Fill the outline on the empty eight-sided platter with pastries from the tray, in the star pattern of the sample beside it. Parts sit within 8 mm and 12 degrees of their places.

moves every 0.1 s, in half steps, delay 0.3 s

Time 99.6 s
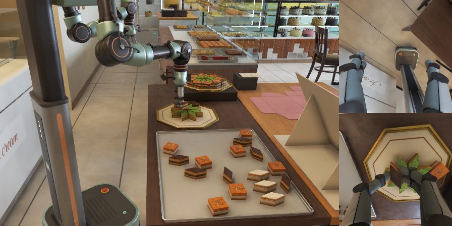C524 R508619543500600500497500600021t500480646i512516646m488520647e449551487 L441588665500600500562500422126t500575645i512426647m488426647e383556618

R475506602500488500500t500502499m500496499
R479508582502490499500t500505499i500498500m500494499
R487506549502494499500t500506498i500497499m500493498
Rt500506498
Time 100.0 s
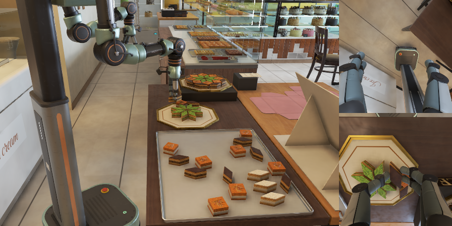C524 R502620568500600500488500599022t500480645i512518646m488520647e441558516 L441588665500600500562500422126t500575645i512426647m488426647e383556618

R499500498t500505499
Rt500503499i500500501m500494498
hold
Rt500502500i500501501m500495499
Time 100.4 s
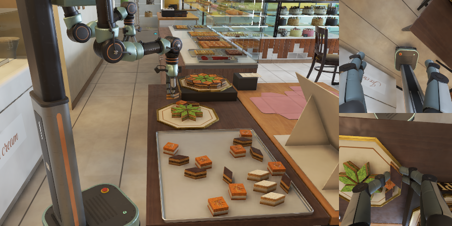C524 R500621576500600500484500599020t500481645i512516645m488520647e438557527 L441588665500600500562500422126t500575645i512426647m488426647e383556618

Ri500502500
R499500498t500501500m500496499
Ri500502500m500497499
hold
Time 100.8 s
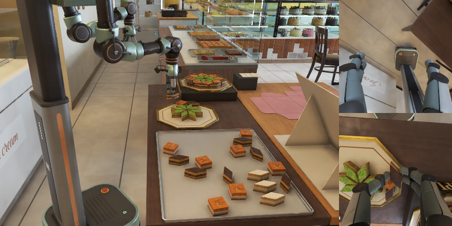C524 R500621576500600500484500599021t500480645i512516646m488520647e438557527 L441588665500600500562500422126t500575645i512426647m488426647e383556618

R499500498
Ri500501500
R499512498
R499532498500502500500
R499542498
R500536500
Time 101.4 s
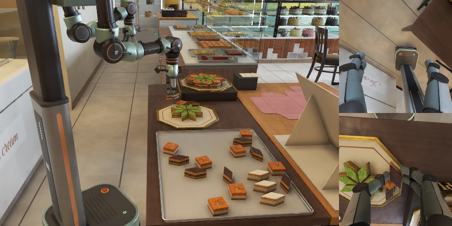C524 R500621576500600500484500599023t500479646i512518646m488520647e438557527 L441588665500600500562500422126t500575645i512426647m488426647e383556618

R506524495t500503499
R515514486i500499500
R521508480
R521504479m500496499
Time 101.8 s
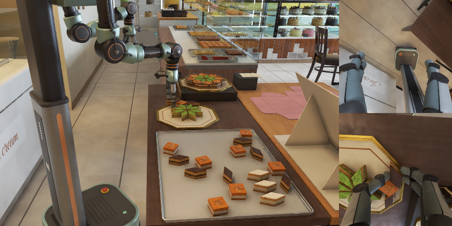C524 R500627576500600500485500599023t500479646i512519646m488520647e439557527 L441588665500600500562500422126t500575645i512426647m488426647e383556618

R517502480
R513502487
hold
R496502502
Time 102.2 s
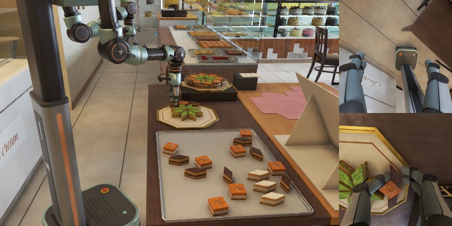C524 R504630573500600500485500599022t500480646i512518646m488521647e443558524 L441588665500600500562500422126t500575645i512426647m488426647e383556618

R491504504
hold
hold
R497502499
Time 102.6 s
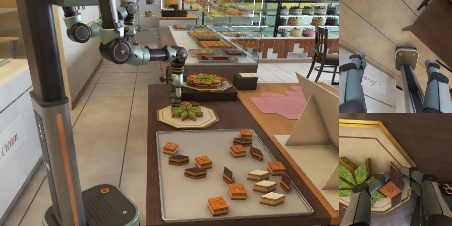C524 R506630571500600500485500599022t500480645i512518646m488520647e445558523 L441588665500600500562500422126t500575645i512426647m488426647e383556618

hold
Rt500501500m500498500
Rt500501500m500499500
R497496499t500498500i500502500m500502500
R497486499t500497500i500503500m500503500
R499470498t500496500i500505500m500504500
R499458494t500492500i500509500m500507500
